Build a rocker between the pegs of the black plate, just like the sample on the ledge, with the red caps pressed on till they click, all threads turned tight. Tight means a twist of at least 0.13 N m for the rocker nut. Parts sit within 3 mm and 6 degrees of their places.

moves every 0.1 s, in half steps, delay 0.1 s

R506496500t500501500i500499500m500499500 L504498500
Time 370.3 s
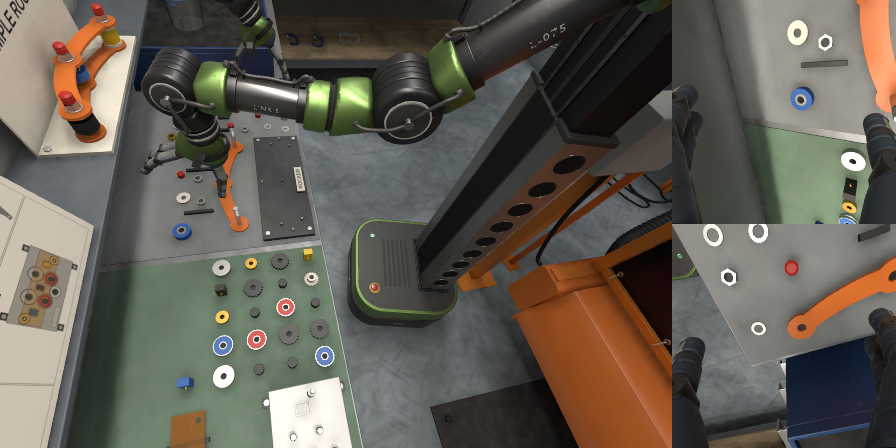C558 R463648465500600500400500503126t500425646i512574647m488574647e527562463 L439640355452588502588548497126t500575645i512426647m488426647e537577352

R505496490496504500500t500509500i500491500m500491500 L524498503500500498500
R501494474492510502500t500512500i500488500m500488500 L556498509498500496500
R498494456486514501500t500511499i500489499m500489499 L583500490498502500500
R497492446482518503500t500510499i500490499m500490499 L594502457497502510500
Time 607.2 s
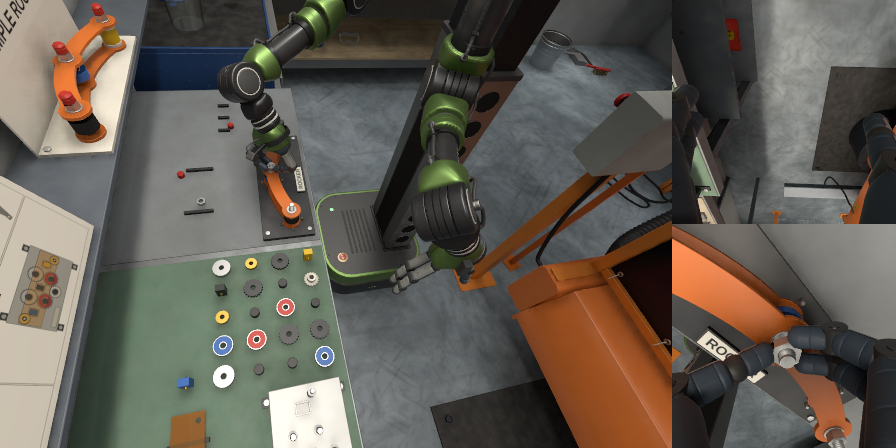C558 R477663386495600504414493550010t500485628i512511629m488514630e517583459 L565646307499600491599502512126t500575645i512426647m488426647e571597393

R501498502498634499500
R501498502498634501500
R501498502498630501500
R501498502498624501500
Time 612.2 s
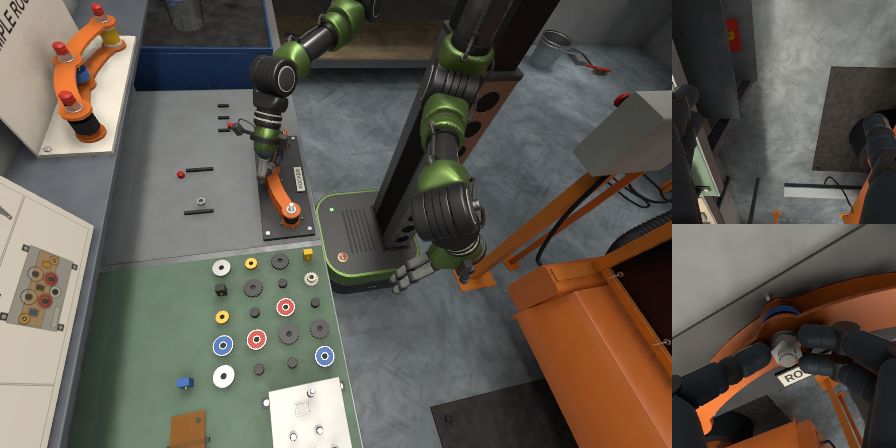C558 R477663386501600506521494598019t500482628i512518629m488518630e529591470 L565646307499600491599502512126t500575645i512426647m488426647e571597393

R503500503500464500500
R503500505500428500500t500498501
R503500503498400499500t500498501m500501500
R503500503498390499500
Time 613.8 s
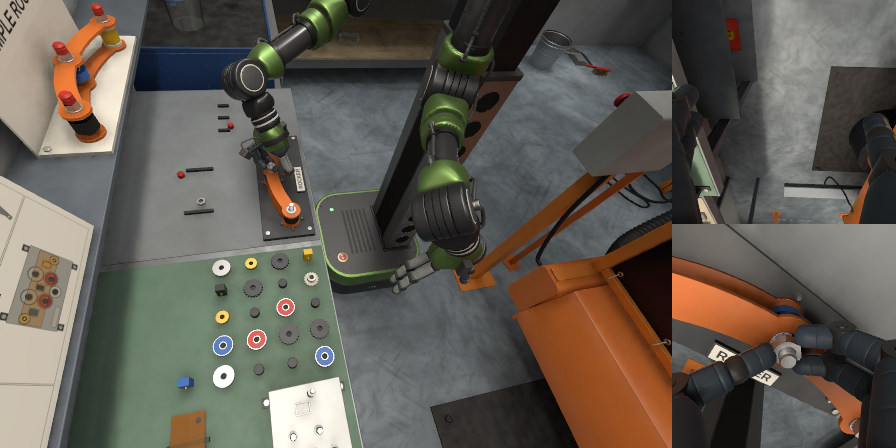C558 R477663386496600504420494560010t500486627i512516630m488512629e518584460 L565646307499600491599502512126t500575645i512426647m488426647e571597393

R501498502498594499500
R501498502498582499500
R501498502498572501500
R501498502498568501500
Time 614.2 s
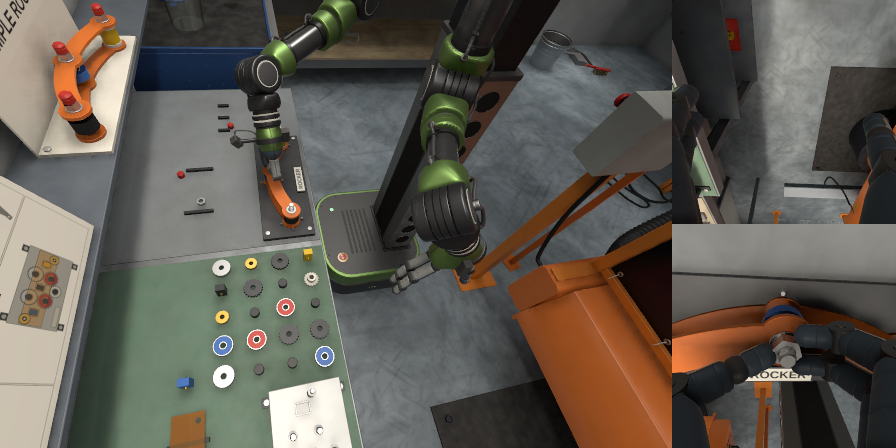C558 R477663386499600506471494596010t500486627i512516630m488512629e524589467 L565646307499600491599502512126t500575645i512426647m488426647e571597393

R501498502498548501500
R501498502498526499500
hold
hold
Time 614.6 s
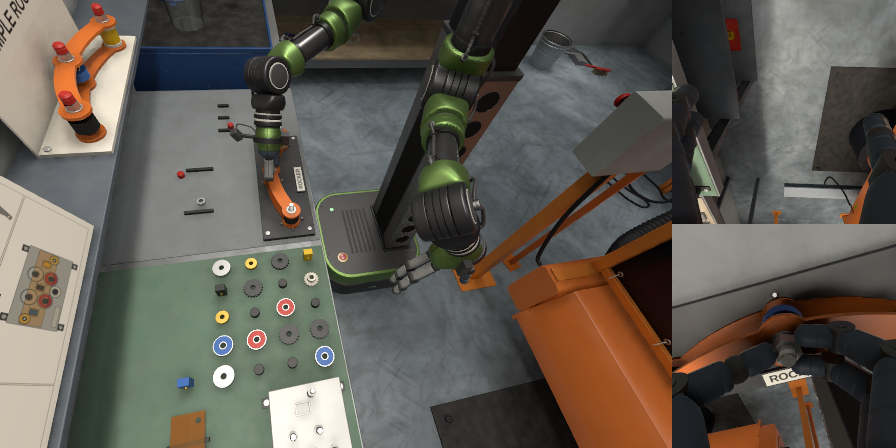C558 R477663386500600506496494600010t500486627i512516631m488511629e527590469 L565646307499600491599502512126t500575645i512426647m488426647e571597393

Ri500486492m500493496
Rt500510495i500488494m500495497
R501498504500496500500t500504498i500495498m500498499
R501498504500490500500t500499500i500501500m500501500
R501498504498486499500t500498500i500502500m500502500
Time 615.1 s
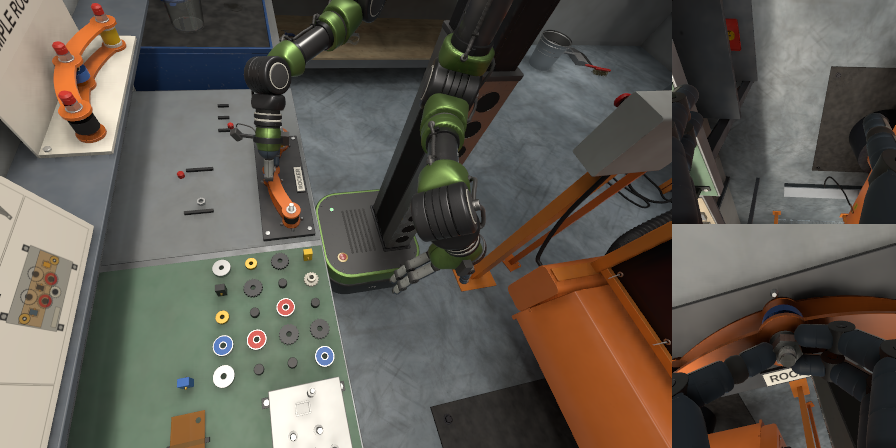C558 R477663386500600506497494600011t500486627i512516631m488511629e527590469 L565646307499600491599502512126t500575645i512426647m488426647e571597393

R501498504498482499500t500500499i500501500m500501500
R501500502500456500500t500499500i500502500m500501500
R501500502500428500500t500498502i500496500m500498501
R500498500500440500500t500498502i500494499
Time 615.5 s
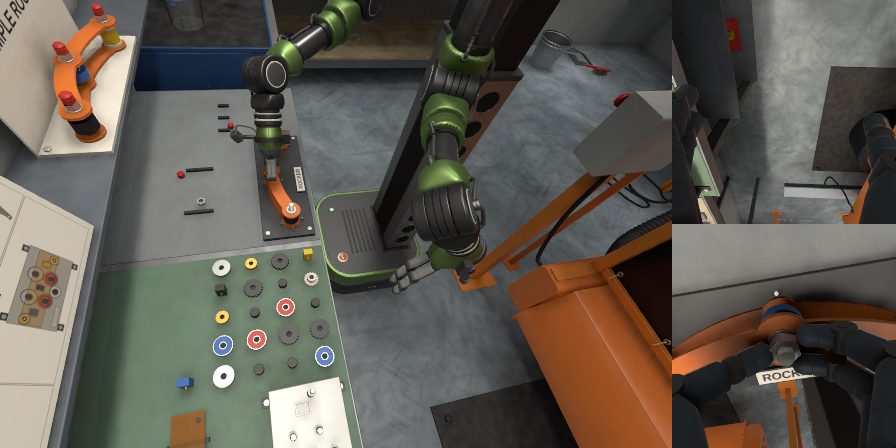C558 R478663387499600506482494598014t500484627i512517631m488513629e526590469 L565646307499600491599502512126t500575645i512426647m488426647e571597393

R502498501499474498500t500498502m500501501
R502500501499502498500t500501500i500498499m500499500
R502500501500514500500t500507496i500494496m500495497
R502500501500528500500t500512493i500490494m500491495
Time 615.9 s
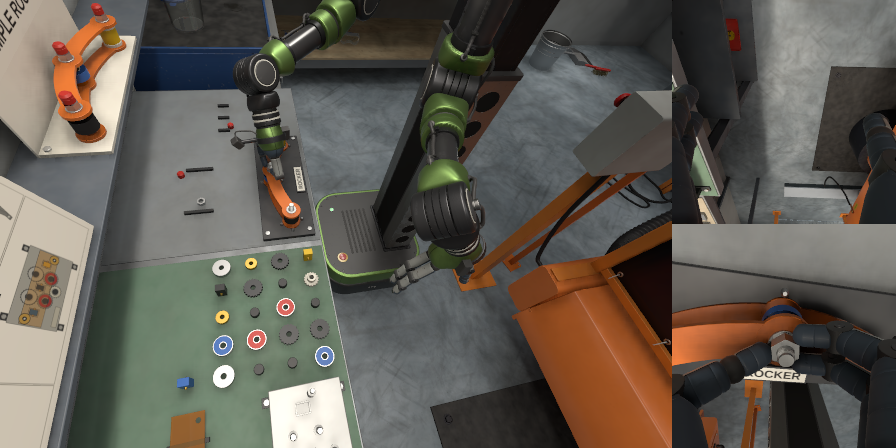C558 R477663387498600505459495591014t500483629i512515631m488512630e524588466 L565646308499600491599502512126t500575645i512426647m488426647e571597393

R502498501500542500500t500513492i500488494m500490495
R502498501500552500500t500510494i500490494m500492496
R502498501500554500500t500511493i500488493m500491495
R502498501498540499500
